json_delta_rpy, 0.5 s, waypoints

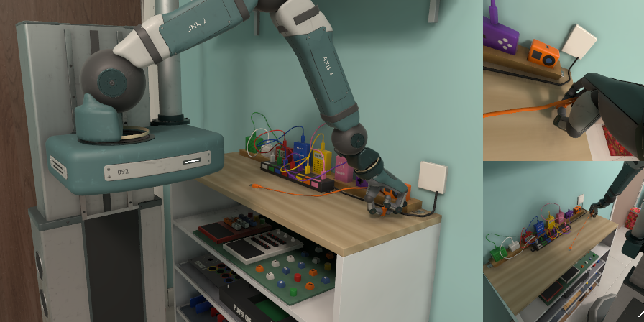R 263 569 8, -13 8 -99, 55 84 0, 1, tips 18 34 106, 19 57 108, 7 45 64. Base. Camera 817 -266 376, -78 58 -24, 59 81 1

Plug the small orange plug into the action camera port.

{"arm": {"position": {"x": -21.6, "y": 24.5, "z": 67.3}, "rotation": {"roll": 3.6, "pitch": -9.5, "yaw": 10.9}, "grip": 0.00, "thumb": {"thumb_x": 1.1, "thumb_y": 9.5, "thumb_z": -4.7}, "index": {"index_x": 1.4, "index_y": -9.0, "index_z": -5.0}, "middle": {"middle_x": -0.2, "middle_y": 0.0, "middle_z": 0.3}}, "base": {"forward": -0.1, "left": 0.0, "turn_left": 0.0}}
